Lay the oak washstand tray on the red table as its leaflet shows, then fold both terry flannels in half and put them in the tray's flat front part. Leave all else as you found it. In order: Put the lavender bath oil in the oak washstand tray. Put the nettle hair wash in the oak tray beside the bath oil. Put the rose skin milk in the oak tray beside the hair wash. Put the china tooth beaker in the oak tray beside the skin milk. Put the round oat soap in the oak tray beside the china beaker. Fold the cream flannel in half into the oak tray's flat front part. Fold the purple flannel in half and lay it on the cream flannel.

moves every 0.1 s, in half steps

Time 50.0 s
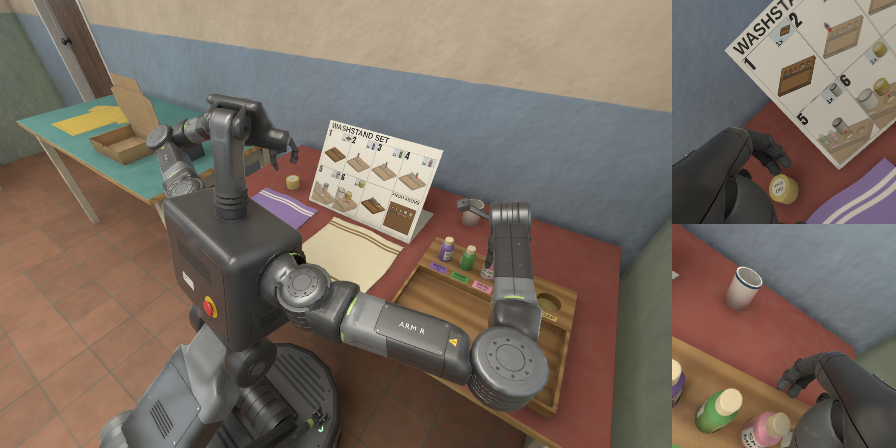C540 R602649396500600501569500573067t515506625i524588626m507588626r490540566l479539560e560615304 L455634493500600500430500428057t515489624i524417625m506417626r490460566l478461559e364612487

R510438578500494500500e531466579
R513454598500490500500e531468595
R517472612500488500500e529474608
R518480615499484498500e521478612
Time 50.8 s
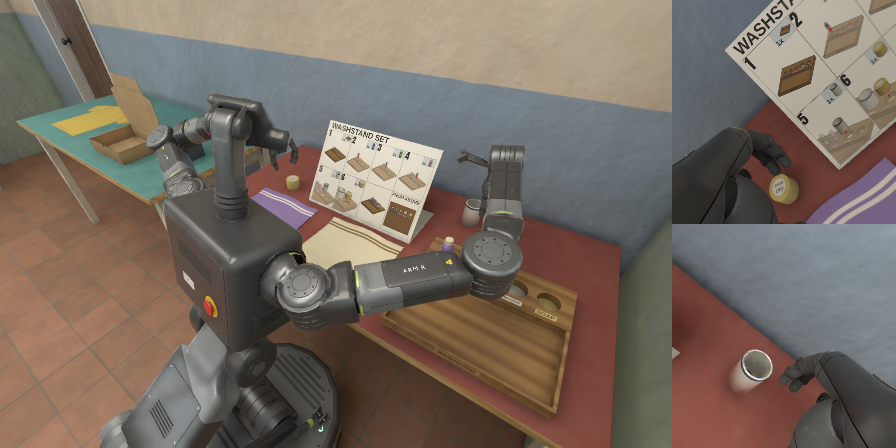C540 R609640440499600500553501584078t515500625i524593626m507593626r490540566l479539560e567606346 L455634493500600500430500428057t515489624i524417625m506417626r490460566l478461559e364612487

R517514612502486499500
R517522603501492498500
R513532582501496498500
R508542552501496498500
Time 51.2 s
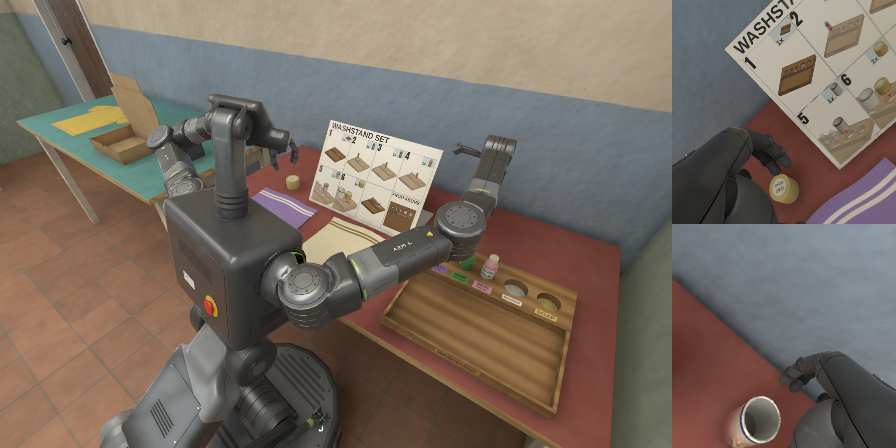C540 R612645460499600500548500588078t515500625i524593626m507593626r490540566l479539560e562609371 L455634494500600500430500428057t515489624i524417625m506417626r490460566l478461559e363612487

R506536521
R503518503
hold
R499500498500500500500
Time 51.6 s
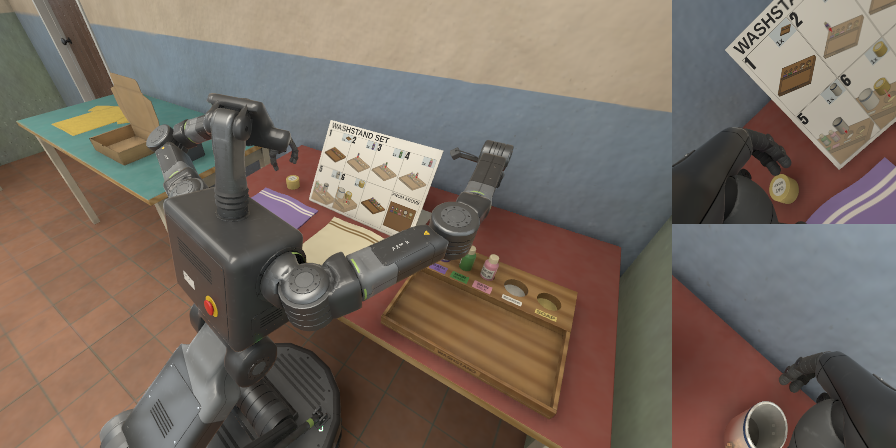C540 R613649462500600500547500588078t515500625i524593626m507593626r490540566l479539560e560611375 L455634493500600500430500428057t515489624i524417625m506417626r490460566l478461559e363612487

hold
R499498498
hold
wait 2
R501496496
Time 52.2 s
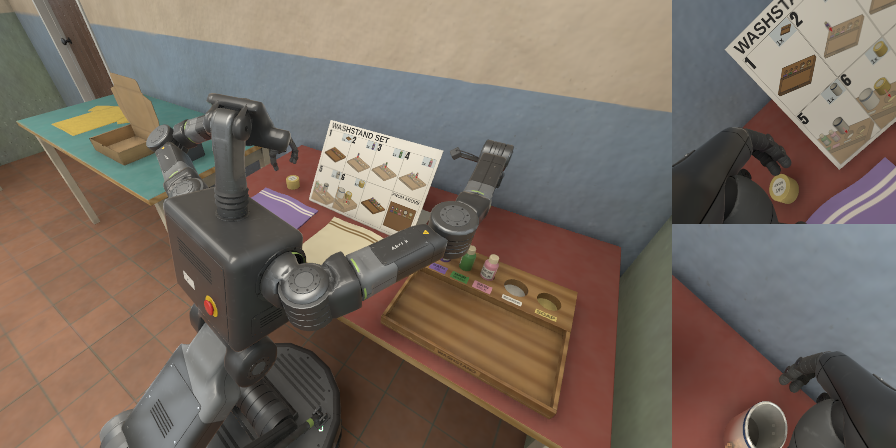C540 R613649462500600500547500588078t515500625i524593626m507593626r490540566l479539560e560611376 L455634493500600500430500428057t515489624i524417625m506417626r490460566l478461559e363612487

hold
R499498496
hold
hold
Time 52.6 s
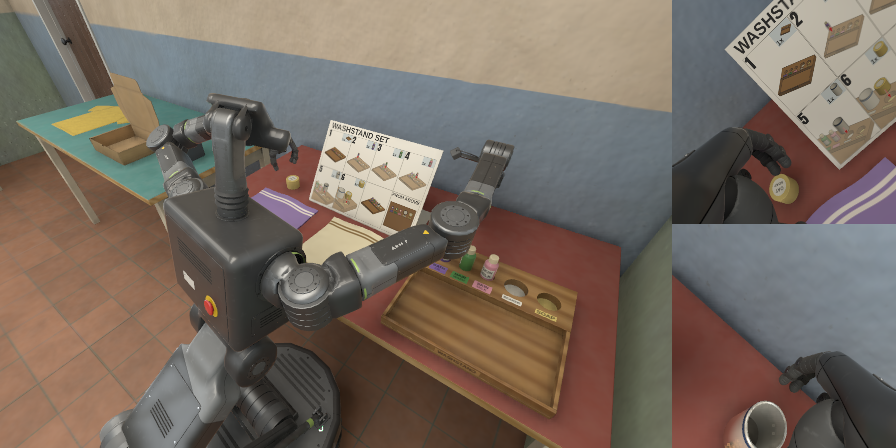C540 R613649462500600500547500588078t515500625i524593626m507593626r490540566l479539560e560611375 L455634493500600500430500428057t515489624i524417625m506417626r490460566l478461559e363612487

R500512492t500502500m500498500
R501528489t500504500i500498500m500495500
R502544491e506518490
R501546496t500504500i500498500m500495500e503518495
